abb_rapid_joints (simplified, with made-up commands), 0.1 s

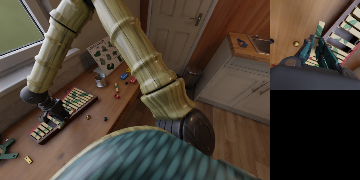R joints 126 10 46 114 -62 -48 -40, 600 59 829, -2 -1 -100, 88 47 -2, 16. Torso joints 548. Base. Head -46 49. Camera 105 -56 1393, 46 -47 -76, -72 -70 0
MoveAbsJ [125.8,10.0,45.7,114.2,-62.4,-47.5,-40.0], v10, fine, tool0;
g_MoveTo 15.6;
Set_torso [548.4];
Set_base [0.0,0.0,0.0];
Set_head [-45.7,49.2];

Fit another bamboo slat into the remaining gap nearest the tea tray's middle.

MoveAbsJ [121.5,11.2,49.8,110.0,-65.6,-52.5,-62.5], v200, fine, tool0;
g_MoveTo 9.8;
Set_torso [547.4];
